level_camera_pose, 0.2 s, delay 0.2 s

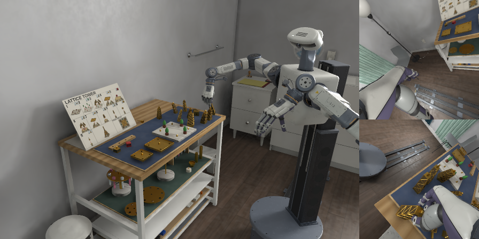R 224 718 1938, 9 96 27, -30 29 -91, 10, tips 15 28 125, 15 62 125, 6 43 74, -10 40 66, -21 39 59. L 374 507 1076, 0 100 0, 98 0 19, 96, tips 15 12 123, 21 -106 124, 4 -106 125, -13 -107 122, -28 -104 102. Base. Camera 806, 0 40 92, 100 -1 0
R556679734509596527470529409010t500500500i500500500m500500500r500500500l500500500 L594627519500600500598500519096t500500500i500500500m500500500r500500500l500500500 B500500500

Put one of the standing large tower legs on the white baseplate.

R556675734509596527470529409000t502518495i503485495m500500495r500500495l501500496
